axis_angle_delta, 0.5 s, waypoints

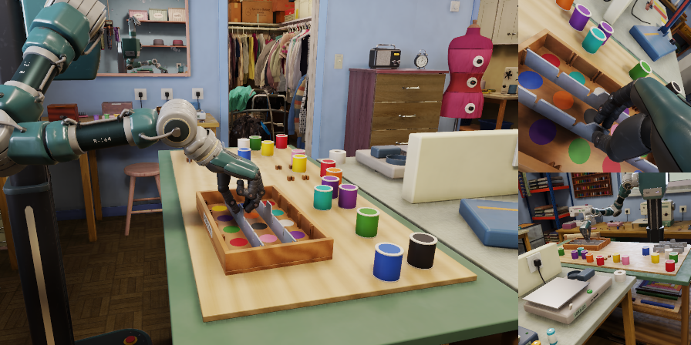R 327 -465 69, 11 3 -99, 99 -11 11, 8, tips 15 35 124, 23 58 125, 7 58 124, -10 43 56, -22 42 51. Base. Camera 44 -1166 369, 40 87 -29, 91 -41 1

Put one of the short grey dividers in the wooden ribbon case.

position: 1.6 5.9 5.0; rotation: -0.58 -0.80 0.15 0.1; gripper: 1.0; thumb: 0.0 0.0 0.1; index: 0.1 0.1 0.0; middle: -0.1 0.1 0.1; ring: 0.0 -0.4 0.8; little: 0.1 -0.3 0.5
base: 0.0 0.0 0.0
